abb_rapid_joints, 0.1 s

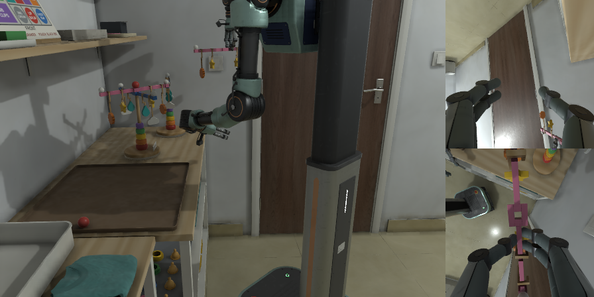R joints 75 4 39 3 -114 14, 689 -278 1294, -1 2 -100, 96 -29 -1, 2, tips 0 -10 145, 12 9 146, -12 9 146. L joints -6 3 83 70 -71 163, 425 55 957, 25 -87 -43, 97 19 17, 62, tips 0 40 146, 12 -39 146, -12 -39 147. Torso joints 932. Base. Camera -684 1031 1390, 70 -63 -33, -67 -74 -2
T_ROB_R: MoveAbsJ [75.3,4.4,38.8,2.5,-114.3,13.5], vmax, fine, tool0;
T_ROB_R: g_MoveTo 1.7;
T_ROB_R: Set_thumb [0.0,-10.2,145.0];
T_ROB_R: Set_index [11.5,8.6,146.2];
T_ROB_R: Set_middle [-11.5,8.7,146.0];
T_ROB_L: MoveAbsJ [-6.3,3.1,83.2,70.3,-70.6,163.4], vmax, fine, tool0;
T_ROB_L: g_MoveTo 61.7;
T_ROB_L: Set_thumb [0.0,40.1,145.6];
T_ROB_L: Set_index [11.5,-38.8,146.5];
T_ROB_L: Set_middle [-11.5,-38.6,146.7];
Set_torso [931.7];
Set_base [0.0,0.0,0.0];

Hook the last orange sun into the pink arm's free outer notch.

T_ROB_R: MoveAbsJ [75.0,4.5,39.4,2.7,-114.7,13.6], vmax, fine, tool0;
T_ROB_R: g_MoveTo 0.0;
T_ROB_R: Set_thumb [0.0,13.0,132.9];
T_ROB_R: Set_index [11.5,-10.4,136.2];
T_ROB_R: Set_middle [-11.5,-12.1,135.2];
T_ROB_L: MoveAbsJ [-6.4,3.1,83.4,70.2,-70.6,163.4], vmax, fine, tool0;
T_ROB_L: g_MoveTo 62.3;
T_ROB_L: Set_thumb [0.0,40.4,145.6];
T_ROB_L: Set_index [11.5,-39.1,146.5];
T_ROB_L: Set_middle [-11.5,-39.4,146.7];
Set_base [12.2,-7.9,1.6];
